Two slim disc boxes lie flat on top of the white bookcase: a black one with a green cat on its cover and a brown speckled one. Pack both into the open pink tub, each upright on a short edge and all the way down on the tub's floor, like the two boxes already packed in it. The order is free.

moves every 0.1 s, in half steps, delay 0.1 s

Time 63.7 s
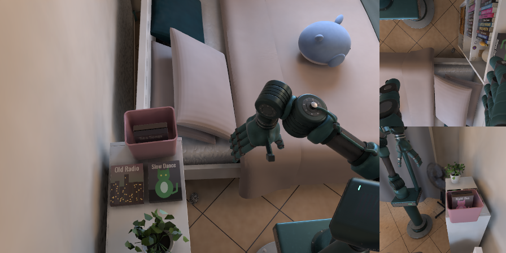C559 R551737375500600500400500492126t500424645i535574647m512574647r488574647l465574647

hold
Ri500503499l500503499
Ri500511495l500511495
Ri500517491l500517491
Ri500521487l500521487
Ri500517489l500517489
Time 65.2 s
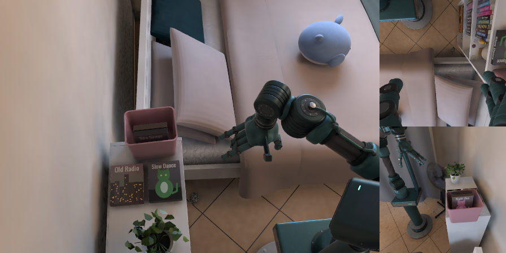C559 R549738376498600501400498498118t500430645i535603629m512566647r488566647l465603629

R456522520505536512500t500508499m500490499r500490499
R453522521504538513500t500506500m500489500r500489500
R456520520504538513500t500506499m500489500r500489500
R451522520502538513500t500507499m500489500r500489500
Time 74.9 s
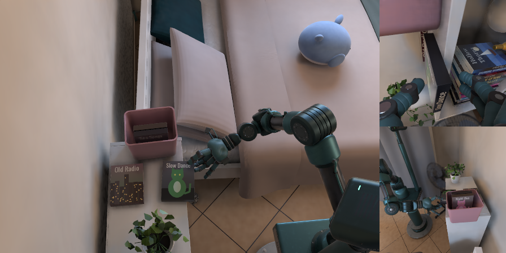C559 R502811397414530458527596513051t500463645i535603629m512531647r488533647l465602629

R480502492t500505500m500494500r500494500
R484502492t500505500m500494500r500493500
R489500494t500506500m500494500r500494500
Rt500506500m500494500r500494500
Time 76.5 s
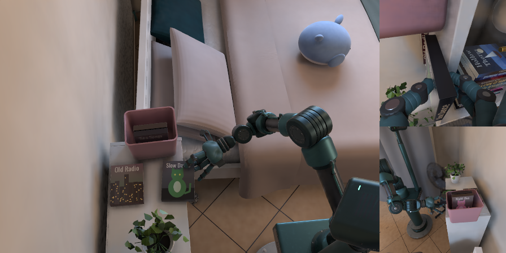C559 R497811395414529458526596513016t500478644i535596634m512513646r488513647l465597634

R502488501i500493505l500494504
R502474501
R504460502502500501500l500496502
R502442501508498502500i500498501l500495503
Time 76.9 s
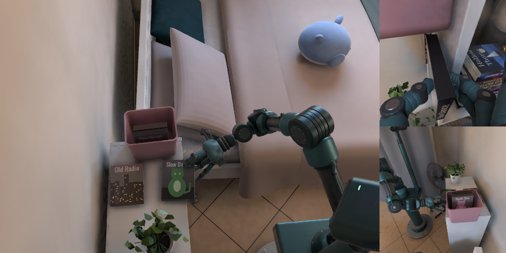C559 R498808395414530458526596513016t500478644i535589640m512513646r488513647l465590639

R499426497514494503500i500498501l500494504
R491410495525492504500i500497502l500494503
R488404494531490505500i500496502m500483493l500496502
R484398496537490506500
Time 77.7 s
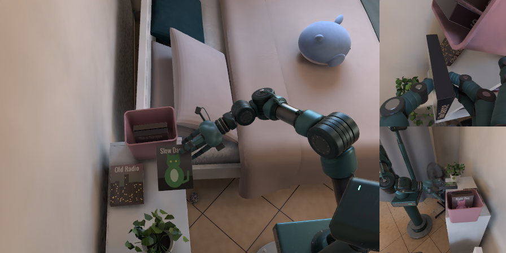C559 R494776395416539463519586548016t500478644i535584643m512513646r488513647l465580644

R476404528539496507500
R475406535539498507500i500497501l500499500
R473410535538498509500
R472412537540498510500
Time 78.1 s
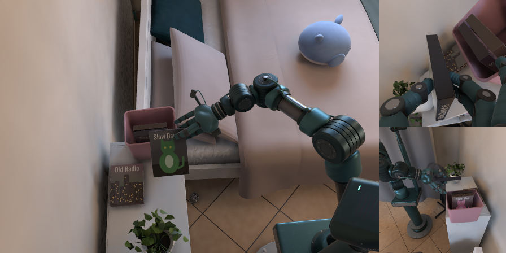C559 R489755401415546473513568572016t500478644i535580644m512513646r488513647l465578645

R472418537540498510500
R471418539540500510500
R470426541538500509500
R469432542539498507500
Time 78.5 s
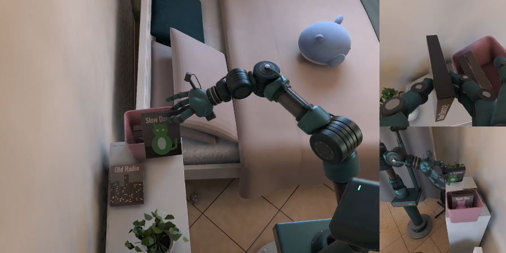C559 R483739409413547484509546588016t500478644i535578645m512513646r488513646l465578645

R468444544539498507500
R467458546540498505500
R465468550542498506500
R466484552541498503500
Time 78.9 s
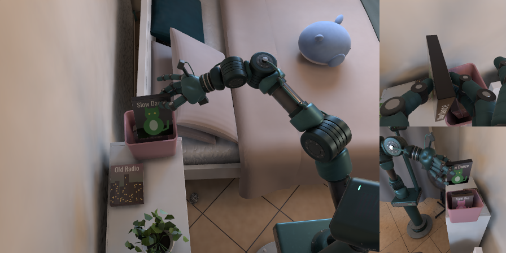C559 R477729418412547495506521598016t500478644i535578645m512513646r488513646l465578645

R468492553539498502500
R473500544530498502500
R478504534522498500500
R488502519513498500500
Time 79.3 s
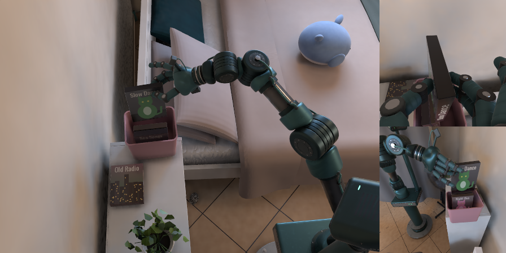C559 R472728426411546504504499600016t500478644i535578645m512513646r488513646l465578645

hold
R501498503
hold
hold
R500506500501502503500
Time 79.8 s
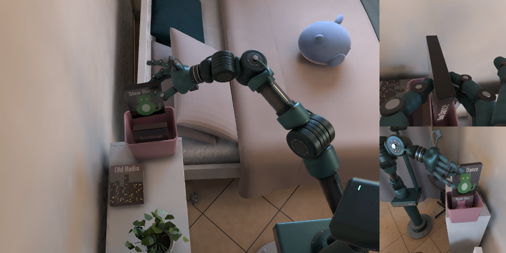C559 R470728429411545506503493600016t500478644i535578645m512513646r488513646l465578645

R501516498503504504500
R503530495503506504500
R505544496504508502500
R502558496504508497500
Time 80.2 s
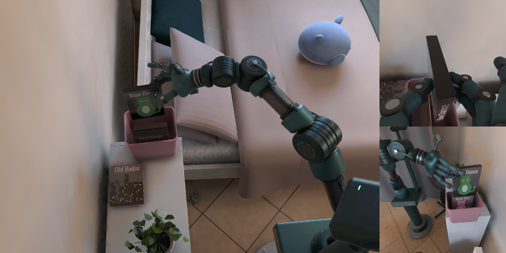C559 R470732429410543509506492599016t500478644i535578645m512513646r488513646l465578645

R497564496503508495500
R489570499501504489500
R487570500501502485500
R483574502498500481500
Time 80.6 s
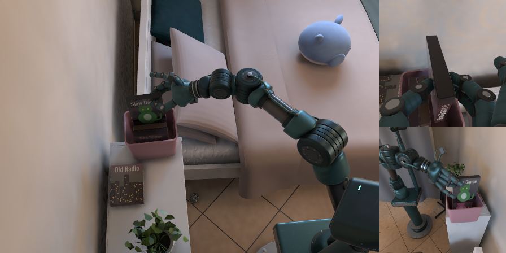C559 R469745428413547513509490599016t500478644i535578645m512513646r488513646l465578645

R484570501497500480500
R484568505495500479500
R481562506493498478500
R483556507492498480500
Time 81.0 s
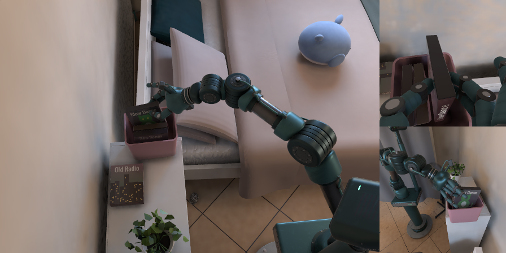C559 R466759429420559512508491599016t500478644i535578645m512513646r488513646l465578645

R486548506493498483500
R492536503495500488500
R496530500
R499522497501500498500
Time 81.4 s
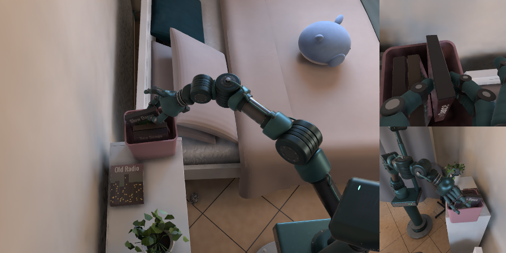C559 R464767430426567508506494600016t500478644i535578645m512513646r488513646l465578645

R499518497503500499500
R501510498
R501508498502500501500
hold
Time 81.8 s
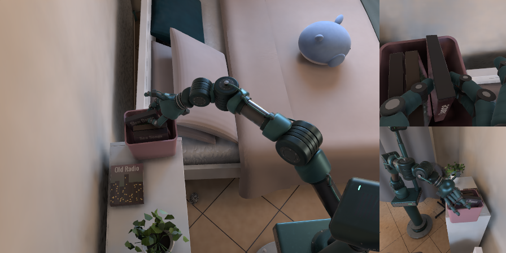C559 R464771429427568509506493600016t500478644i535578645m512513646r488513646l465578645

hold
hold
Rt500517493m500487495r500486494
Rt500506498m500496498r500495498
Rt500499500m500501500r500501500
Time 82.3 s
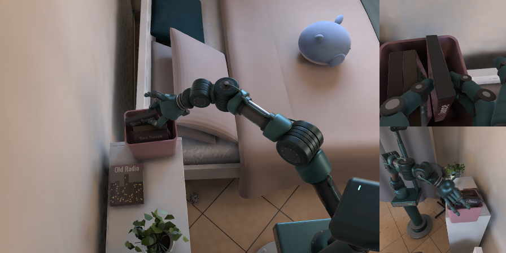C559 R464772429427567509506492600016t500478644i535578645m512513646r488513647l465578645

hold
R500500500t500499500
Rm500501500r500501500
Rt500497500i500502499m500503500r500503500l500502499
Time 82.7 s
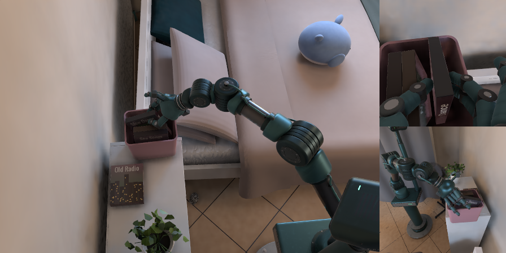C559 R464772429427567509506493600020t500476644i535578645m512515646r488515647l465578645

Rt500495500m500505500r500505500
Rt500495500m500504500r500504500
Rm500502500r500502500
R500500500
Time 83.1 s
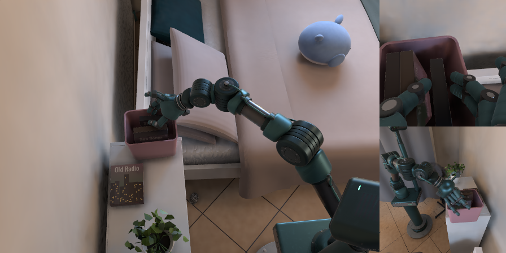C559 R464772429427567509506493600028t500473644i535580644m512519647r488519647l465579644

R502494501
R504484500500500504500
R509468500500500509500t500501500i500501499l500502499
R511458497499500511500
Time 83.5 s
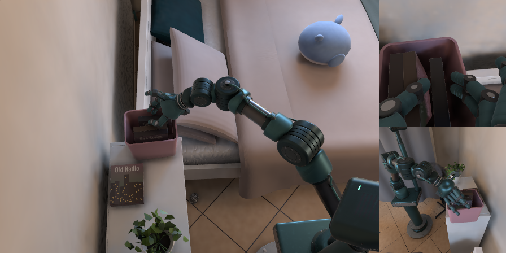C559 R464770429426567509506493600029t500471644i535580644m512519647r488519647l465579644

R507456479498498508500i500506497m500502500r500501500l500506497
R497466458498496504500t500501500i500514493m500503500r500504500l500514493
R488478428499492497500t500502500i500513492m500503500l500513492
R480486408500490491500i500513491l500513491
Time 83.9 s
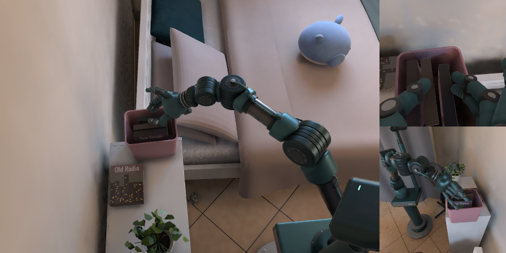C559 R465762424423563508505494600031t500472644i535590639m512521647r488521647l465590639

R476494395501488489500t500502500i500506495l500506495
R475498392501488489500
R476500391501488489500
R476502391499488488500i500503497
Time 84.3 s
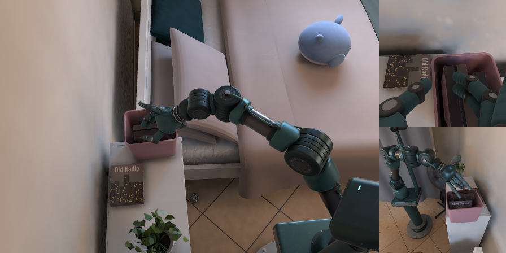C559 R460761404427568502497493600030t500474644i535596635m512523647r488523647l465595636

R474508394499486488500i500504496
R473516396499486488500
R468530400498486487500
R468540409497486489500l500505496
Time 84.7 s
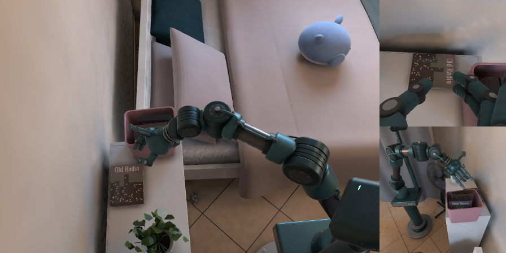C559 R456763383432573496487494599030t500474644i535595636m512523647r488523647l465595635

R467558429495486488500
R469564446494486490500
R475562467495488493500l500504496
R481544481496492495500l500503497
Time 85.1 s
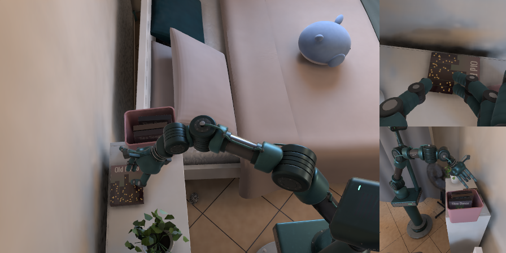C559 R449774369439578487478499598030t500474644i535595636m512523647r488523647l465600632

R490520493l500503497
R496510498l500503498
hold
Rl500503497
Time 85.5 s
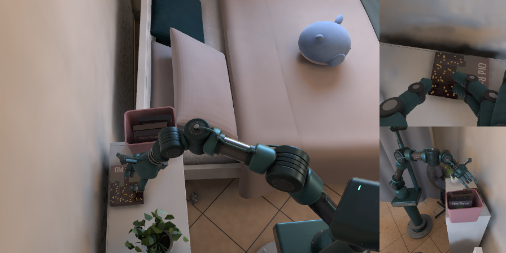C559 R448779367440579485476500597030t500474644i535595636m512523647r488523647l465600631

hold
R495504502t500497500m500504500r500504499
R483512502500502504500t500493500m500508500r500507499
R461526505502504510500t500490500m500511500r500510500
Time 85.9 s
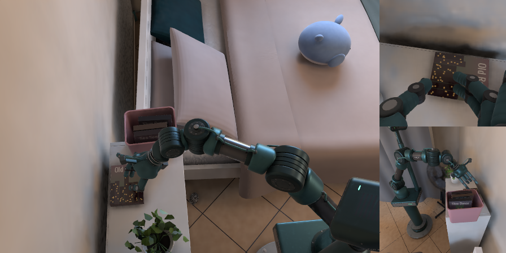C559 R447779368440579485476500597033t500473644i535595636m512524647r488525647l465603629

R440542507503508515500t500488500m500512500r500511500
R423556514505510521500t500487500m500512500r500512500
R417560520506510523500t500488500m500510500r500511500
R417562525506512523500t500491500m500507500
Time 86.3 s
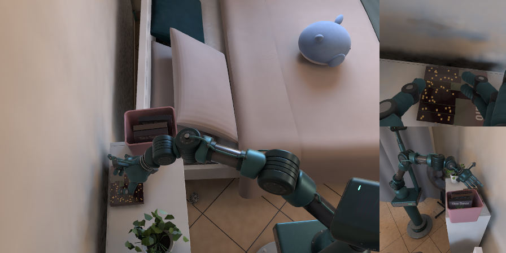C559 R437786369433573489480497598053t500464644i535595636m512536647r488535646l465603629

R421562522505510521500
R439556518504508518500
R462552512502506513500
R484546505
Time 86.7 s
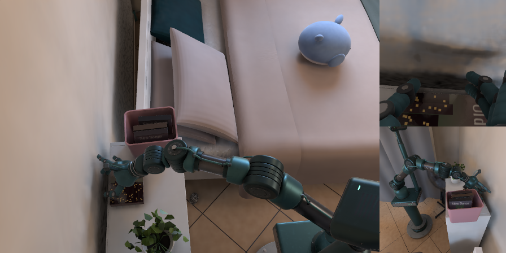C559 R421799374423563496487491599068t500456644i535595636m512542647r488543647l465603629

R497540501501502503500
R509530500502502501500
R520518497
R531508496501502498500
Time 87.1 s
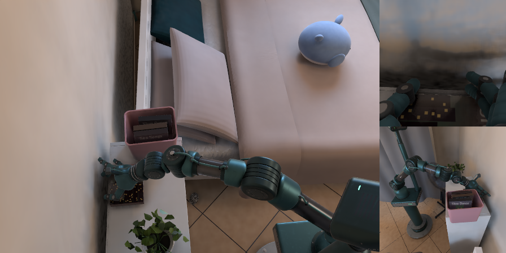C559 R421806374421561498489490599069t500456644i535595636m512543647r488543647l465603629

R543506495500504496500
R556504491500506491500t500499500
R566504489499506488500
R572504488500506487500
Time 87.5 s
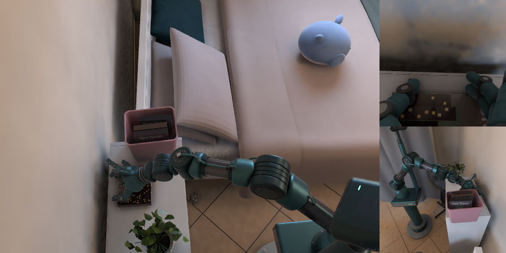C559 R430806373423564500492490599069t500456644i535595636m512543647r488543646l465603629

R575504489500508487500t500498500
R577502490500510487500
R575502494498512486500r500499500
R575500498498514486500
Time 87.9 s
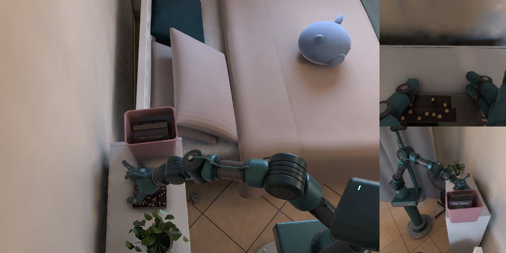C559 R444807371429570504496490599070t500455644i535595636m512543647r488543646l465603629

R574500505498516486500
R573498506498516486500
R569498506498516487500t500501500
R561500504498514490500
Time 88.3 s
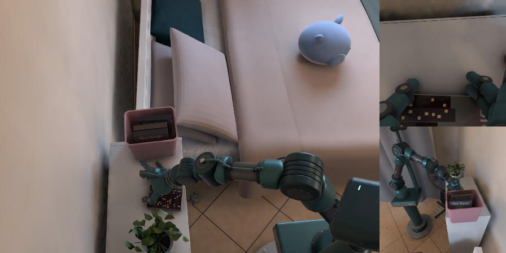C559 R459807372436576510506491599070t500454644i535595636m512543647r488543646l465603629

R552500504499512493500
R539500502500508496500
R528498503501506498500
R518490500501504498500
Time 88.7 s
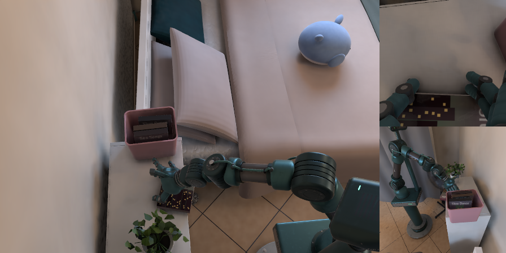C559 R469807373440578514513492599070t500455644i535595636m512543647r488543646l465603629

R511476501498504499500
R512466499492504503500
R524462501486508506500
R543466500478510509500
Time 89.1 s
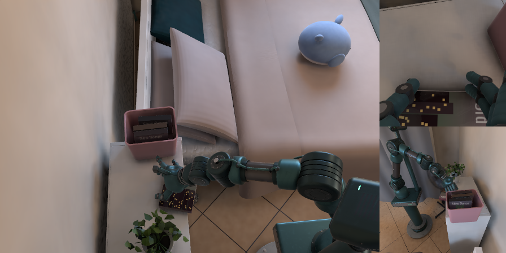C559 R471802373440578514516495599069t500455644i535595636m512543647r488543646l465603629

R560472502469514511500
R567480505464516513500
R570482509464518513500
R568484513464516513500
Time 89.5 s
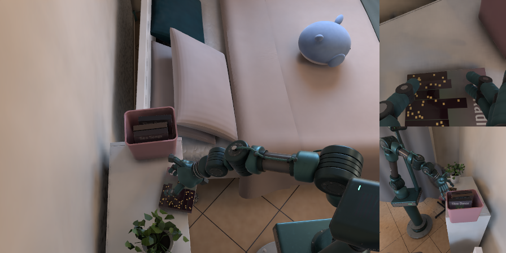C559 R483797373434575504525516595069t500455644i535595636m512543647r488543646l465603629

R566486516464516513500
R561490521463518515500
R560492520463518515500
R557496521464518513500
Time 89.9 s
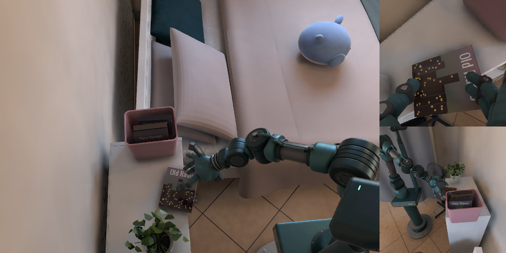C559 R495794376427569495534541585069t500455644i535595636m512543647r488543646l465603629

R553500519464518513500
R549506519464518513500
R544512519464518513500
R538520518463518515500
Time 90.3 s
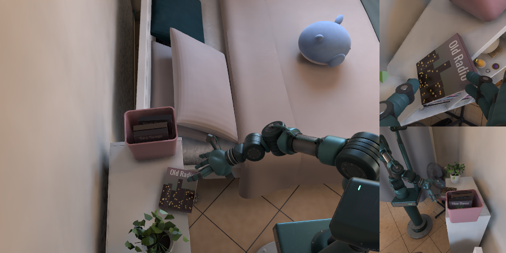C559 R504794379422561489538561570069t500455644i535595636m512543647r488543646l465603629

R530526516463518515500
R523532516463516515500
R518536514463516515500
R512540511463516515500
